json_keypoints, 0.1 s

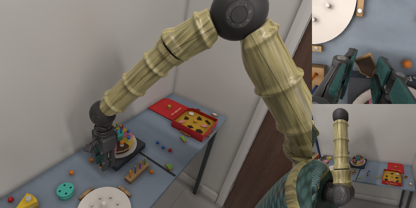R 695 49 75, 0 0 -100, 99 -12 0, 33. Base. Camera 224 387 714, 51 -67 -53, -75 -65 10
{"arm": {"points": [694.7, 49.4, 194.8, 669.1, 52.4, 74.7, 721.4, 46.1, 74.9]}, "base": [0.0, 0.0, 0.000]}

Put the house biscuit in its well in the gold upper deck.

{"arm": {"points": [668.2, 13.8, 220.1, 657.7, 14.8, 100.2, 678.6, 12.3, 100.1]}, "base": [0.1, 0.1, 0.000]}
